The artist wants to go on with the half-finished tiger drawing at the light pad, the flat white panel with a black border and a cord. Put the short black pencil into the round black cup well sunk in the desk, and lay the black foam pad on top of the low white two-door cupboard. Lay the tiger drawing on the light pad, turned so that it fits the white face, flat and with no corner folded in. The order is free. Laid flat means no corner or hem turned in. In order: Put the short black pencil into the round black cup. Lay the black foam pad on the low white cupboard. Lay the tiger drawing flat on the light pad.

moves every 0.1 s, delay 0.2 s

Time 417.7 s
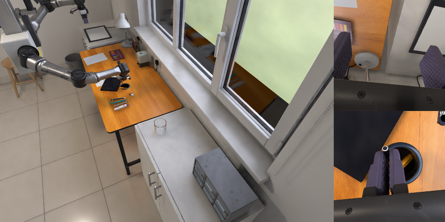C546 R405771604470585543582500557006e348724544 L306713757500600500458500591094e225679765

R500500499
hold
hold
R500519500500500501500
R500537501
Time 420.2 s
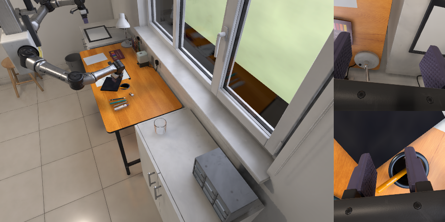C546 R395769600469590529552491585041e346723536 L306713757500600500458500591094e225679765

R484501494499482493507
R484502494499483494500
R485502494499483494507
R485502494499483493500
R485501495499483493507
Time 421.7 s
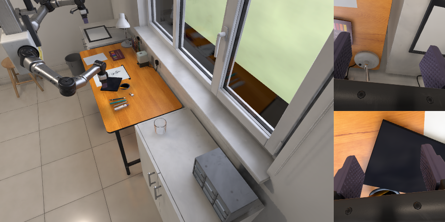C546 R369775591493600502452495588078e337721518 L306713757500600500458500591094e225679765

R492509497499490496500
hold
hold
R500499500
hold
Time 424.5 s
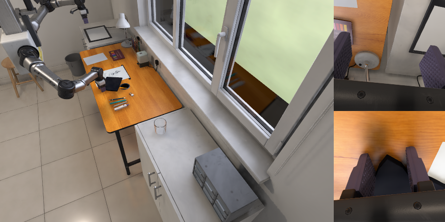C546 R364789591500600500436500577048e335725516 L306713757500600500458500591094e225679765

R500502499500500500490
R499502501500500500490
R499502501500500500490
R502502498500500500490
R502502498500500500490
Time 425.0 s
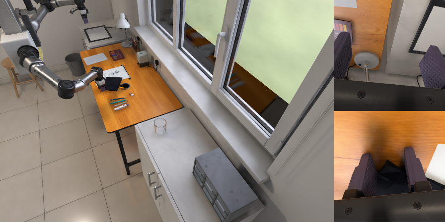C546 R364789591500600500436500577040e335725516 L306713757500600500458500591094e225679765

R500502500500500500490
R499502501500500500490
R499502501500500500490
R499502500500500500490
hold
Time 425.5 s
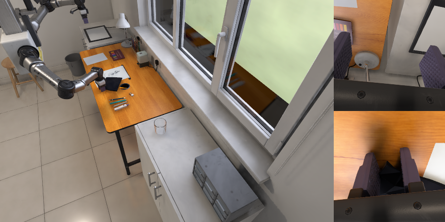C546 R365789590500600500436500577030e335725516 L306713757500600500458500591094e225679765

R500502501501500500490
R500502501500500500490
R500502501500500500490
R500502501500500500490
R500502500500500500492
R499502501500500500495
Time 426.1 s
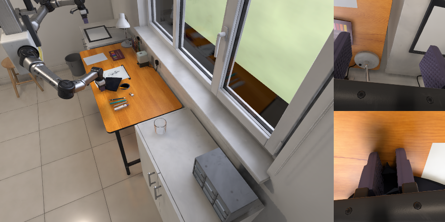C546 R365789590500600500436500577017e335725516 L306713757500600500458500591094e225679765

hold
hold
hold
R499498501
R502479501
R507456501501501499500
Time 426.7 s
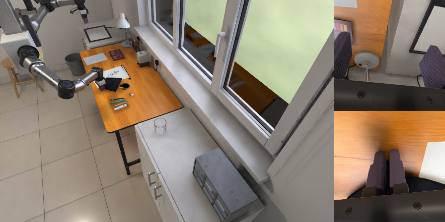C546 R365789590500600500437500577006e335725516 L306713757500600500458500591094e225679765

R513446498501505498500e503477496
R518448494500510496500
R522454490501514494507
R524459488501516493500
R528464486501517493500
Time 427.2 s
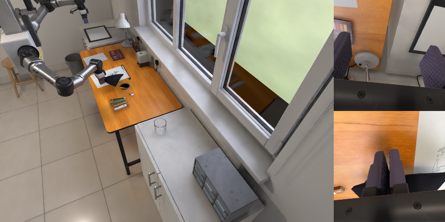C546 R370767589504600501443502582006e336717514 L306713757500600500458500591094e225679765

R532468484501517492500
R535472483502517492500
R538475483502517492500
R541478482501517492500
R542480482501517492500
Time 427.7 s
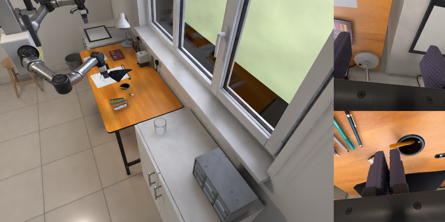C546 R386748581517598500472505596006e335710511 L306713757500600500458500591094e225679765

R543482481501517492500
R544483480501518492500
R545483480501517492500
R545483480501517492500
R545483481501517492500
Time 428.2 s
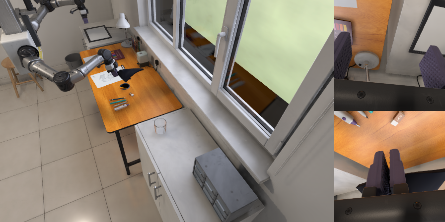C546 R409737570530595494506504600006e338707516 L306713757500600500458500591094e225679765

R541484482501516492500
R525491489500510494500
hold
R500501500
hold
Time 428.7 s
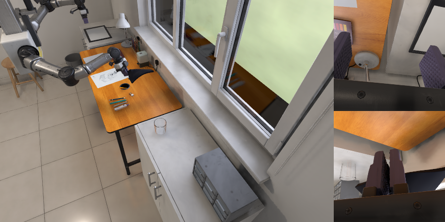C546 R430729560539591486534499594006e344705525 L306713757500600500458500591094e225679765

hold
hold
R501500501
hold
hold
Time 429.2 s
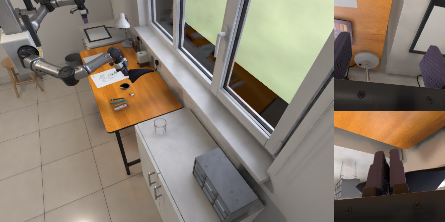C546 R430729560540591486534500594006e344705525 L306713757500600500458500591094e225679765

R500500501
hold
hold
hold
B500498500
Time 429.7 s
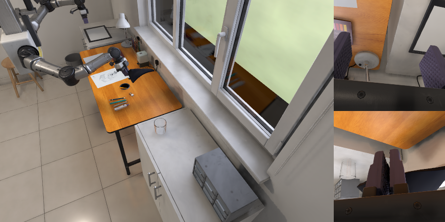C546 R430729561540591486534500594006e344705525 L306713757500600500458500591094e225679765

B500493500
B500486500
B500478500
B500471500
B500464500
B500458500
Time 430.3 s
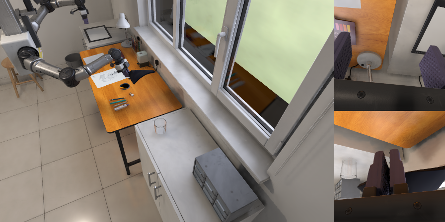C546 R433729556540591486534500594006e346705520 L308713752500600500458500591094e228679760

B500453500
B500447500
B500442501
B500438501
B500435500
